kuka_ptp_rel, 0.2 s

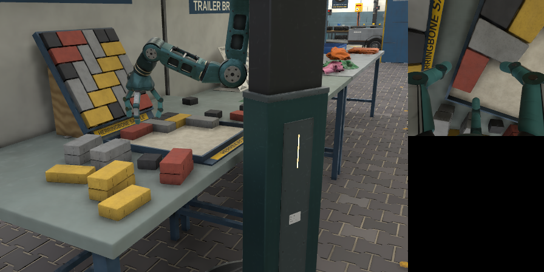R joints -52 0 114 -19 -77 -153, 324 260 77, 1 2 -100, -92 -39 -2, 102, tips 0 -60 153, 51 30 152, -51 29 152. Torso joints 787. Base. Camera -945 791 414, 81 -50 -29, -53 -85 -2

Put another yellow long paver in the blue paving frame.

PTP_REL {A1 1.17, A2 0.92, A3 1.41, A4 -3.31, A5 -4.23, A6 4.15}
GRIP(98.7)
SET_thumb({thumb_x 0.0, thumb_y 0.9, thumb_z 0.0})
